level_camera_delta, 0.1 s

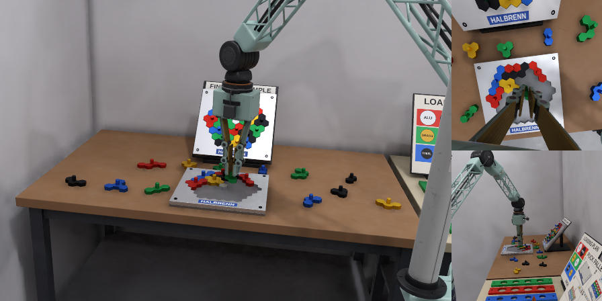R 49 536 1352, 0 100 0, 93 0 -38, 11. Base. Camera 609, 2 34 94, 100 -5 0

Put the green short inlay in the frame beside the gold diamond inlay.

R500506500500500500489 B500500500
